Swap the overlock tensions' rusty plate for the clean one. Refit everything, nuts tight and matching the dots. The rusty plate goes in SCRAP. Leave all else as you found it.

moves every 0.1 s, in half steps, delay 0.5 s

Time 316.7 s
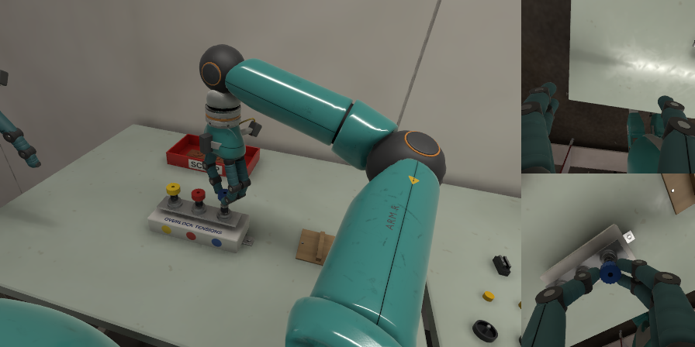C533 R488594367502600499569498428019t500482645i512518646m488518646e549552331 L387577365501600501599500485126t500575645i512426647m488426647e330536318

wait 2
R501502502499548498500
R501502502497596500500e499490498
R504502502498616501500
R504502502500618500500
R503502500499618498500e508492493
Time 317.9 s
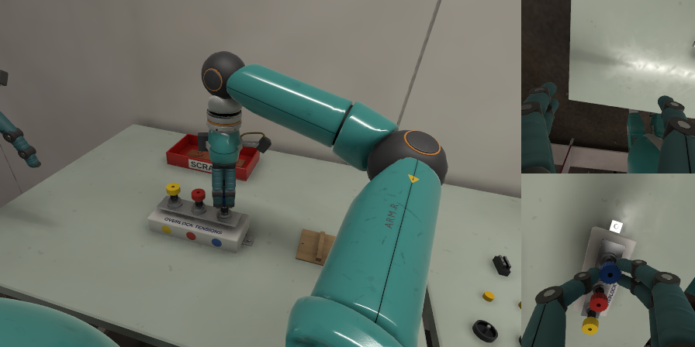C533 R488596368501600497486497401018t500482645i512518646m488518646e550551330 L386577365501600501599500485126t500575645i512426647m488426647e330536318

R503502497497620500500
R502502496499620498500e506486492
R500502497500618500500
R500502497500618500500e503482492
R500502497498620501500
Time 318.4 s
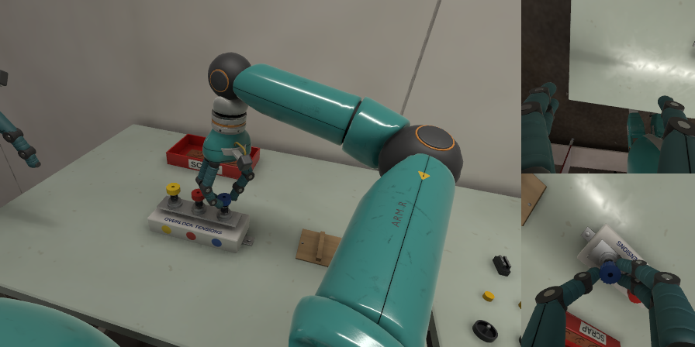C533 R489596367497600498405497470018t500482645i512518646m488518646e552547327 L386577365501600501599500485126t500575645i512426647m488426647e330536318

R499502498497620500500e498480494
R499502498497618500500
R497502497499618498500
R497502500500620500500e489480499
R497502500500620500500
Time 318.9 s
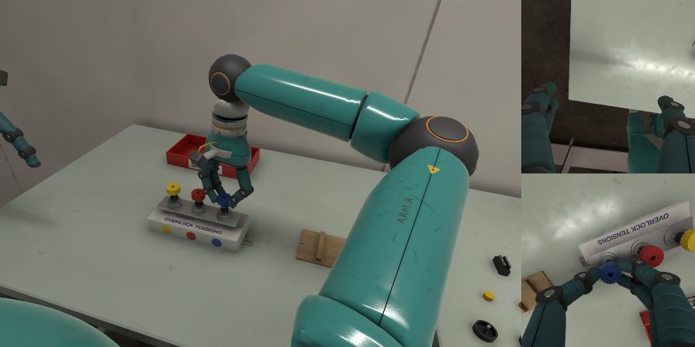C533 R489596366497600502432497573019t500482645i512518646m488518646e554543325 L386577365501600501599500485126t500575645i512426647m488426647e330536318

R497502500498620501500
R498502501497620500500e487482501
R497502503497620500500
R497502503500620500500
R500502503500618500500e489480496
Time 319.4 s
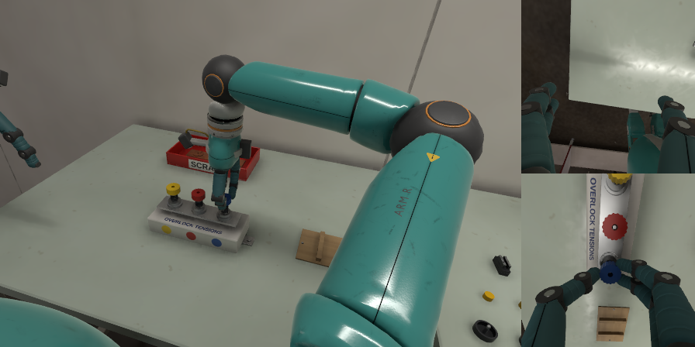C533 R488596366500600504536497593018t500482645i512518646m488518646e551538325 L386577365501600501599500485126t500575645i512426647m488426647e330536318

R500502503500610500500
R498502501499570498500
hold
R500502500500504500500
hold
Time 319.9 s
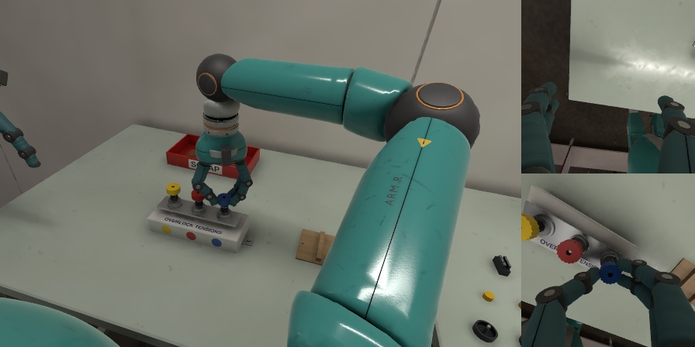C533 R488597367503600502600497508019t500482645i512518646m488518646e548533325 L387577365501600501599500485126t500575645i512426647m488426647e330536318

hold
R500502500498496501500t500509497i500492497m500492498
R500502500498492501500t500503499i500497499m500497499
R500502500500482500500t500499500i500501500m500501500
R500502500501464502500t500498500i500502500m500502500
